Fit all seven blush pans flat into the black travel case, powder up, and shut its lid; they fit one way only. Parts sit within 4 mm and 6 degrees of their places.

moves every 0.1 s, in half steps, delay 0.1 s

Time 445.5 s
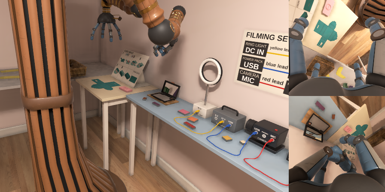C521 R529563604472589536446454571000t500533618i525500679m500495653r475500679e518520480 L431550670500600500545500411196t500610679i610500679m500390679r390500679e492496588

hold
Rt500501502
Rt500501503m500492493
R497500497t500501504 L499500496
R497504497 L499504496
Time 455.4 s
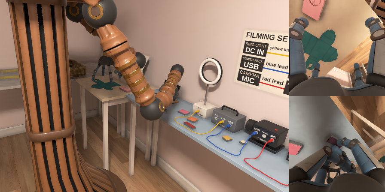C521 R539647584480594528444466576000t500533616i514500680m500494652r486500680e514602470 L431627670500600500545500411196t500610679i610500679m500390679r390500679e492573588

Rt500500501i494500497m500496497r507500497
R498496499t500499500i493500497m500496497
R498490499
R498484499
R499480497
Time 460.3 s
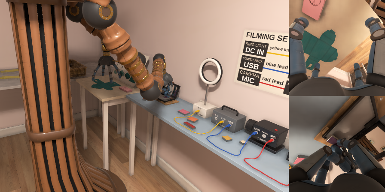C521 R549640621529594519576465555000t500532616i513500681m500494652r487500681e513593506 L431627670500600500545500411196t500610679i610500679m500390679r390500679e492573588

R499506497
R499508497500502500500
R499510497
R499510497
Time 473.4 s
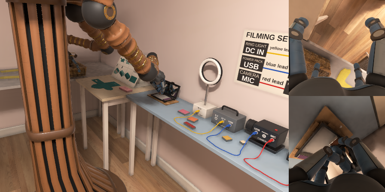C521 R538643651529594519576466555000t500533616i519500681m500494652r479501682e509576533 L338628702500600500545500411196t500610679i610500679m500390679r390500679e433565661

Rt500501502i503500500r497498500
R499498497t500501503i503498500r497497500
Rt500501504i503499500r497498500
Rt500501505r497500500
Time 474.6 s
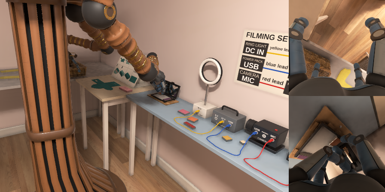C521 R538643651529594519576466555000t500533616i529500681m500494652r471500681e509576533 L338628702500600500545500411196t500610679i610500679m500390679r390500679e433565661

R497486484e511500493
R498476470i498500498r502500498
R507472448m500492493
R516476427t500501503
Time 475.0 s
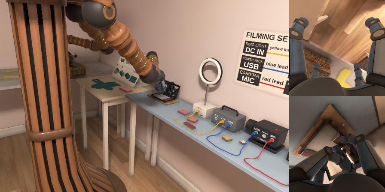C521 R538640647529594519576465555000t500533617i527500679m500494652r473500679e511578530 L338628702500600500545500411196t500610679i610500679m500390679r390500679e433565661

R525484412499502502500t500500502
R532488403499504502500
R536492400498506499500t500501503 L499498497
R537494401498506499500m500492493
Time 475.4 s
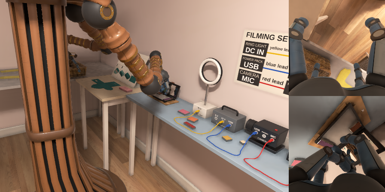C521 R544636628528594520577466553000t500533617i527500679m500493651r473500679e513589514 L338627702500600500545500411196t500610679i610500679m500390679r390500679e433565661

R539496401498506499500t500501504e499532432
R541498402497508501500t500501505e498528436
R543498403497508501500e491528440
R545498403498506499500e484528442
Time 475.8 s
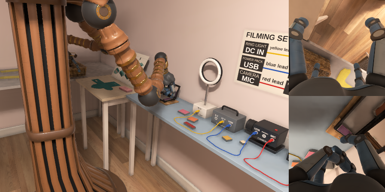C521 R552636607529594518580466550000t500533617i527500679m500493651r473500679e511597497 L338627702500600500545500411196t500610679i610500679m500390679r390500679e433565661

R545500403498506499500t500501502e480526445
R545500403498506499500m500492493e479522449
R547500404498506499500e480520453
R549500405498508499500t500501503
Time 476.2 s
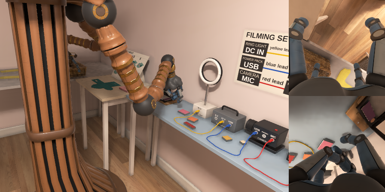C521 R562635586530594518581465547000t500533617i527500679m500493651r473500679e506604484 L338627702500600500545500411196t500610679i610500679m500390679r390500679e433565661

R549500405498508499500
R548500406497506501500t500501504
R548500406497506501500t500501505
R550500407498506499500
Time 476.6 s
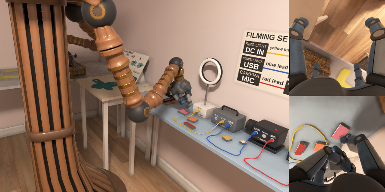C521 R572635566530594516584466543000t500533616i527500679m500493651r473500679e499608474 L338627702500600500545500411196t500610679i610500679m500390679r390500679e433565661

R550500407498506499500
R550500407500508500500t500501502
R551500410500508500500e494502473
R553502410498506499500
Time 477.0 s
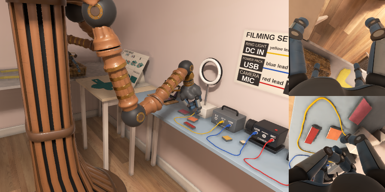C521 R583636546531594515586466539000t500533617i527500679m500494652r473500679e494611469 L338627702500600500545500411196t500610679i610500679m500390679r390500679e433565661

R553502410498506499500t500501503
R553502412500506500500t500501504
R555502413500506500500
R557502412500506500500t500501505
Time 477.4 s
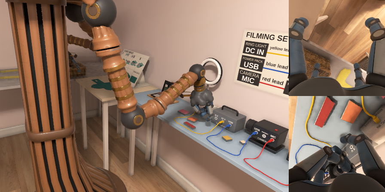C521 R595636527531594513587466536000t500533617i527500679m500494652r473500679e494611464 L338627702500600500545500411196t500610679i610500679m500390679r390500679e433565661

R558504414500506500500
R560506417
R555510425498504499500t500501502e525490475
R551510437t500500502e525490475
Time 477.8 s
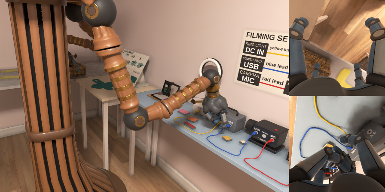C521 R608638508531594512588467533000t500533617i527500679m500494652r473500679e497610459 L338627702500600500545500411196t500610679i610500679m500390679r390500679e433565661

R542512451
R533514465501500498500t500501503
R523518480
R516516491t500501504m500492493
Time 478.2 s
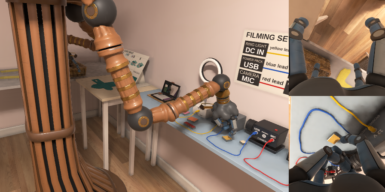C521 R616641499532594512589466532000t500533617i527500679m500493651r473500679e502608455 L338627702500600500545500411196t500610679i610500679m500390679r390500679e433565661

R508508496t500501505
hold
R499500497
Rt500501502m500492493
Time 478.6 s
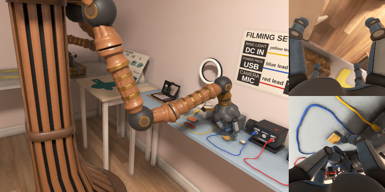C521 R618643498532594512588466532000t500533617i527500679m500493651r473500679e503607455 L338627702500600500545500411196t500610679i610500679m500390679r390500679e433565661

Rt500500499m500496497
R496506499t500499500
R494514498t500500501
R497516497t500501502
R497512497
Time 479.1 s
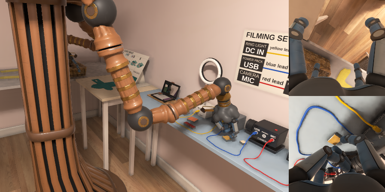C521 R618644498532594512588466532000t500532616i527500679m500493651r473500679e501608455 L338627702500600500545500411196t500610679i610500679m500390679r390500679e433565661

R497510497t500502503
R498508499t500501504
Rt500501505
Rm500496497
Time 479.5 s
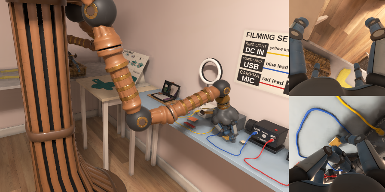C521 R617647498532594512588466532000t500533616i527500679m500494652r473500679e500608455 L338627702500600500545500411196t500610679i610500679m500390679r390500679e433565661

Rt500500501m500496497
Rt500499500m500496497
Ri497500500r503500500
Rt500500501
Rt500501502m500496497
Ri497500500m500496497r503500500
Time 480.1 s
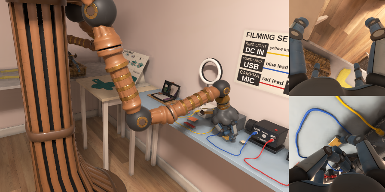C521 R617647499532594512588466532000t500532616i525500679m500493652r474500679e500608455 L338627702500600500545500411196t500610679i610500679m500390679r390500679e433565661

Rt500501503i497500500r503500500
Rt500501504i497500500r503500500
Rt500501505i497500500r503500500
Ri497500500r503500500
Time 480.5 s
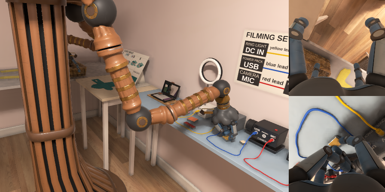C521 R617647499532594512588466532000t500533617i522500679m500494652r478500679e500608455 L338627702500600500545500411196t500610679i610500679m500390679r390500679e433565661

Rt500500501i497500500m500496497r503500500
Rt500499500i497500500r503500500
hold
Rt500500501m500496496
Ri497500500m500496496r503500500
Rt500501502
R499496497t500501503i497501500
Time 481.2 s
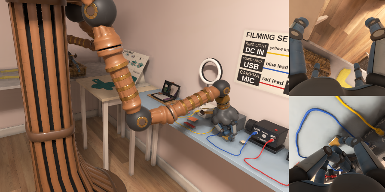C521 R617647499532594512588466532000t500533616i520500681m500493651r479500681e500608455 L338627702500600500545500411196t500610679i610500679m500390679r390500679e433565661

R499492497t500501504
R501488498t500501505i494500498r505500498
R501482498i493499497r506500498
R499478497t500500501m500496497r506500497
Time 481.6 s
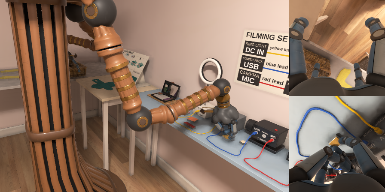C521 R617646499532594512588466532000t500533617i520500681m500494652r480500681e501608455 L338627702500600500545500411196t500610679i610500679m500390679r390500679e433565661

R499480497t500499500m500496497
R499488497
R499494497t500500501r507501497
hold
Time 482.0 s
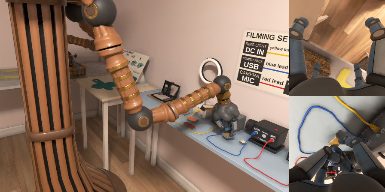C521 R617642498532594512588466532000t500532616i520500681m500494652r479500681e502608455 L338627702500600500545500411196t500610679i610500679m500390679r390500679e433565661

hold
R489486501
R478472508
R461468527
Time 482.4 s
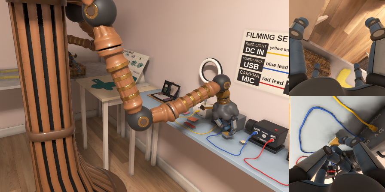C521 R616640499532594512588466532000t500533616i520500681m500494652r479500681e501608455 L338627702500600500545500411196t500610679i610500679m500390679r390500679e433565661

R450472549
R442478565500498500500
R441484575500496500500
R440492583499494502500e492504516
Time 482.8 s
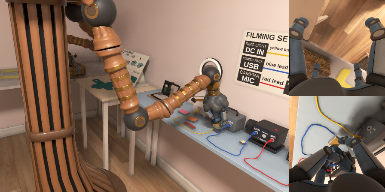C521 R605634511532594512588465533000t500532617i520500681m500494652r479500681e497610459 L338628702500600500545500411196t500610679i610500679m500390679r390500679e433565661

R442492584499494502500
R445494583500494500500
R444496585502494501500
R446498585502494501500
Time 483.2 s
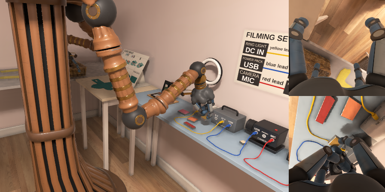C521 R593633530532594513586466537000t500533616i520500681m500494652r479500681e495610463 L338627702500600500545500411196t500610679i610500679m500390679r390500679e433565661

R447498588500494500500
R447496588500494500500
R449496588502494501500e525490521
R451498589502494501500
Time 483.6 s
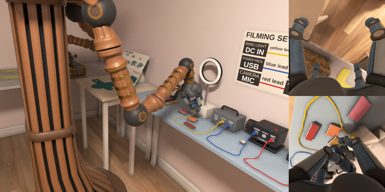C521 R581632550531594514585466540000t500532617i520500681m500494652r479500681e496610469 L338628702500600500545500411196t500610679i610500679m500390679r390500679e433565661

R452498587502494501500
R451498589502494501500
R451498589502494501500
R453498590502494501500
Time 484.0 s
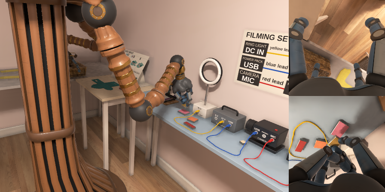C521 R572632568530594515584466543000t500532616i520500681m500494652r479500681e502607475 L338627702500600500545500411196t500610679i610500679m500390679r390500679e433565661

R455498590502492501500
R455500590502492501500e534474549
R457500591502494501500e533470553
R459498592502494501500e526470559
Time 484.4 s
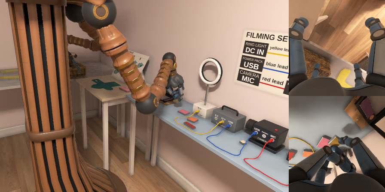C521 R562633589529594516581467547000t500533616i520500681m500494652r479500681e509602485 L338628702500600500545500411196t500610679i610500679m500390679r390500679e433565661

R459498592503494499500e521468562
R461500592503494499500
R463502593502494501500
R464504594502494501500
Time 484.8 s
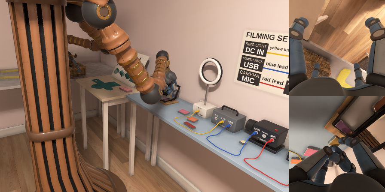C521 R553633610529594517579466550000t500532617i520500681m500494652r479500681e514595499 L338627702500600500545500411196t500610679i610500679m500390679r390500679e433565661

R467504592504494501500
R473506586
R479508575
R486510561503498499500
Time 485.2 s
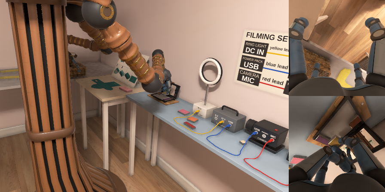C521 R546635633528594518578467553000t500533616i520500681m500494652r479500681e515586516 L338628702500600500545500411196t500610679i610500679m500390679r390500679e433565661

R494512544
R501516528e502478526
R506516515
R507508504
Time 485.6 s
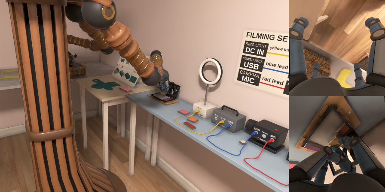C521 R545639643528594518578467553000t500532617i520500681m500494652r479500681e514580526 L338628702500600500545500411196t500610679i610500679m500390679r390500679e433565661

hold
hold
hold
R497500497502500501500
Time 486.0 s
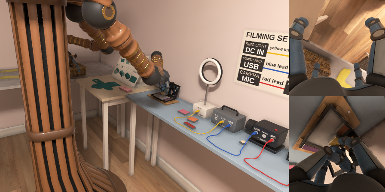C521 R545640643528594519578466553000t500533616i520500681m500494652r479500681e514579526 L338627702500600500545500411196t500610679i610500679m500390679r390500679e433565661

R497500497503500503500
R497502495
R499502496
R499506497
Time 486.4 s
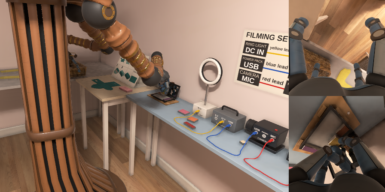C521 R545640643527594520578467553000t500533616i520500681m500494652r479500681e514580525 L338627702500600500545500411196t500610679i610500679m500390679r390500679e433565661

R499508497
R499508497
R499506497
R498504499
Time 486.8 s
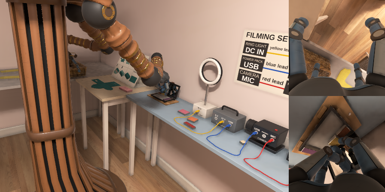C521 R545642643527594520578467553000t500532617i520500681m500494652r479500681e513580525 L338628702500600500545500411196t500610679i610500679m500390679r390500679e433565661

R500500500
R500498500
R500498500
hold
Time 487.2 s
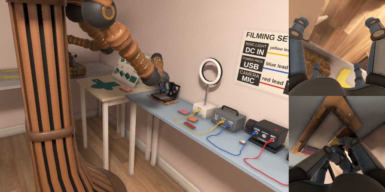C521 R545643644527594520578467553000t500533616i520500681m500494652r479500681e513580526 L338627702500600500545500411196t500610679i610500679m500390679r390500679e433565661

R498498499
hold
hold
Ri503500500m500496497r497500500
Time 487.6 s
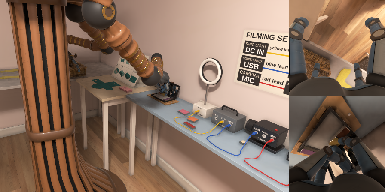C521 R545643644527594520578467553000t500532617i519500681m500494652r479500682e513580526 L338627702500600500545500411196t500610679i610500679m500390679r390500679e433565661

Rt500501500
hold
Rt500501501i503500500r497500500
Rt500501502i503500500r497500500
Rr497500500
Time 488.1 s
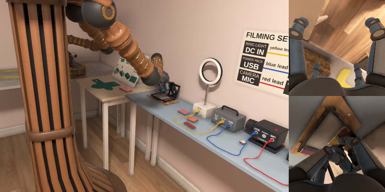C521 R545643644527594520578467553000t500533616i521500680m500494652r476500681e513580526 L338627702500600500545500411196t500610679i610500679m500390679r390500679e433565661

Rt500501503i503500500r496500501
Rt500501504i503500500
Rt500501505i503500500
Ri505500501m500496497
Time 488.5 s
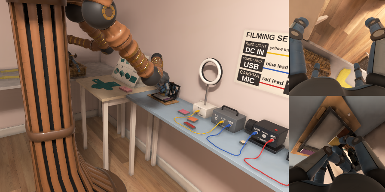C521 R545643644527594520578467553000t500533616i523500680m500494652r473500682e513580526 L338627702500600500545500411196t500610679i610500679m500390679r390500679e433565661

Rt500500501i505500502m500496497
Rt500499500i506500503m500496497
R501496496t500500502i508500503m500492493
R504484489t500501503i510499504m500492493
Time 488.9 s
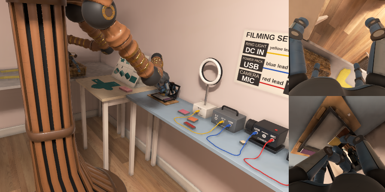C521 R545643644527594520578467553000t500533617i527500681m500495653r472500682e513580526 L338627702500600500545500411196t500610679i610500679m500390679r390500679e433565661

R508474477t500501504i510499503m500492493
R517470455t500501505i502500499m500492493r498500499
R524476434498498499500t500501505i500500498r495500499
R532482418498496499500i500501498r494500499
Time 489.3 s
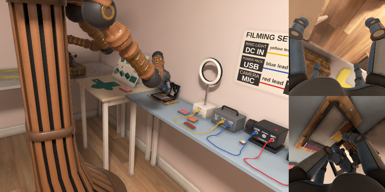C521 R547638639527594520578466553000t500533617i537499684m500494652r472500682e515583521 L338628702500600500545500411196t500610679i610500679m500390679r390500679e433565661

R537488409498494499500i499501498r496500499
R538492405498494499500t500501502i498501497r499500498e508534425
R539496403498494499500e503532427
R539498403498496499500i498500498e496532429
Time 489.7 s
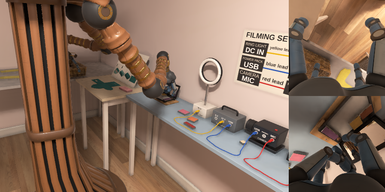C521 R553636623526594521576466556000t500533617i535500682m500494652r467500681e516591505 L338627702500600500545500411196t500610679i610500679m500390679r390500679e433565661

R539498403498496499500t500501503
R539498403498494499500t500501504
R537500403498494499500
R536502405498496499500t500501505
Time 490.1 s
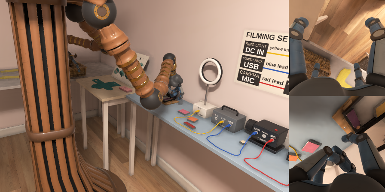C521 R562635600526594523573466559000t500533617i532500679m500494652r468500679e513599489 L338627702500600500545500411196t500610679i610500679m500390679r390500679e433565661

R538502405498496499500
R539502403498494499500e479518449
R539502403498494499500t500501503
R539504403498496499500t500500502
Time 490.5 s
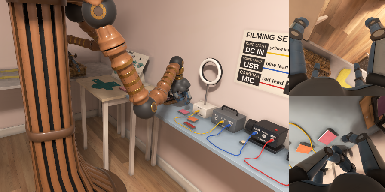C521 R570635579525594524570465563000t500533617i532500679m500494652r468500679e506605476 L338627702500600500545500411196t500610679i610500679m500390679r390500679e433565661

R538506405498496499500
R535508415498496499500t500501503
R529512425m500492493
R522516442498498499500t500501504
